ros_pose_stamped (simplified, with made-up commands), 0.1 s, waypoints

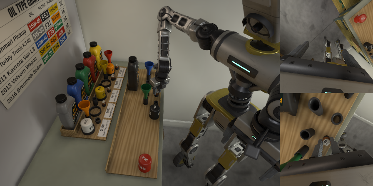R 191 -370 46, 0 -17 -99, -100 -1 0, 26. L 333 216 354, 0 0 -100, 0 -100 0, 110. Base. Camera 690 278 812, -36 -62 -69, -86 50 0
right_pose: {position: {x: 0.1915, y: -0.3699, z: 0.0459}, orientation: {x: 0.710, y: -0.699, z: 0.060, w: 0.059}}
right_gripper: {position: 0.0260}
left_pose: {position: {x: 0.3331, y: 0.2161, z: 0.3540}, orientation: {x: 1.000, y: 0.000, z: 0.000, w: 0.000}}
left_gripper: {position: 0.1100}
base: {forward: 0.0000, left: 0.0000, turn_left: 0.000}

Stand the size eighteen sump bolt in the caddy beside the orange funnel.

right_pose: {position: {x: 0.1915, y: -0.3692, z: 0.0479}, orientation: {x: 0.755, y: -0.650, z: 0.064, w: 0.055}}
right_gripper: {position: 0.0000}
left_pose: {position: {x: 0.3328, y: 0.2163, z: 0.3540}, orientation: {x: 1.000, y: 0.000, z: 0.000, w: 0.000}}
